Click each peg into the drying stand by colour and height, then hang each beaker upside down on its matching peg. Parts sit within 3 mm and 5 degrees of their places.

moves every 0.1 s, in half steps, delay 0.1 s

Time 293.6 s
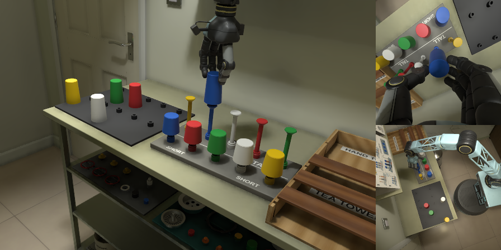C526 R528574487499600506467494594040t500468676i530528678m500532679r470527677e433453445

R501556498
R499566502t500504499i500499499m500493499
R497566501i500500499
R498562499
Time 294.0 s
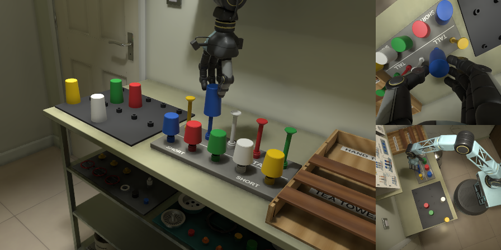C526 R528586487498600506467494594040t500468676i530527678m500532679r470527677e437457446

R500562500
R500548500m500492498
R500534500m500494498
R498518499t500501500m500498500
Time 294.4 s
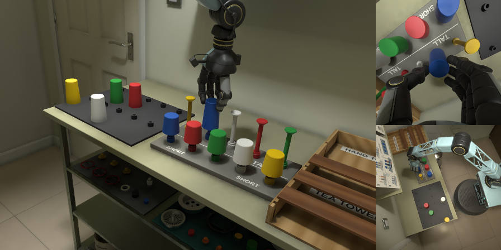C526 R528597487499600506467494594040t500468676i530528678m500532679r470527677e441462447

R498512499t500499500m500501500
Ri500501500r500501500
R500502500t500499500i500502500m500501500r500502500
Rt500499500i500502500m500501500r500502500
